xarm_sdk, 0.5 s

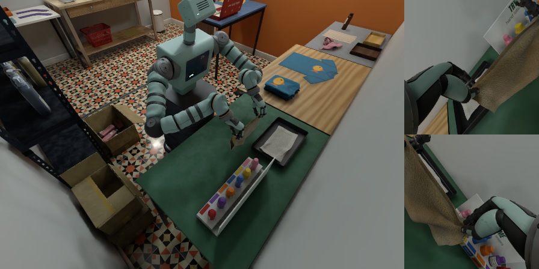R 538 -182 176, 14 0 -99, 98 17 14, 0, tips 14 27 104, 18 40 105, 4 40 105. L 533 10 177, 14 0 -99, -98 16 -14, 2, tips 14 -36 102, 15 -52 105, 4 -51 105. Base. Camera 777 -708 848, -43 48 -77, 74 67 1
right.set_servo_cartesian([537.5, -181.9, 175.6, 172.0, 1.4, 99.9])
right.set_gripper_position(0)
right.move_thumb(13.7, 27.1, 104.0)
right.move_index(18.3, 39.5, 104.7)
right.move_middle(3.7, 39.8, 104.8)
left.set_servo_cartesian([533.3, 9.7, 177.3, -171.9, 1.3, -98.9])
left.set_gripper_position(26)
left.move_thumb(13.5, -36.5, 101.6)
left.move_index(15.5, -52.0, 104.9)
left.move_middle(4.2, -51.0, 105.2)
base.move(0.0, 0.0, 0.0)

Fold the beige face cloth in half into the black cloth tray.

right.set_servo_cartesian([625.3, -96.2, 180.6, 162.0, 3.6, 99.5])
right.move_thumb(15.3, 53.4, 92.8)
right.move_index(14.6, 21.0, 94.4)
right.move_middle(4.3, 31.9, 99.8)
left.set_servo_cartesian([624.0, 95.5, 181.6, -162.1, 3.0, -99.1])
left.set_gripper_position(0)
left.move_thumb(15.5, -53.5, 93.4)
left.move_index(16.4, -35.2, 98.0)
left.move_middle(4.2, -41.8, 100.8)
base.move(0.0, 0.2, 0.0)
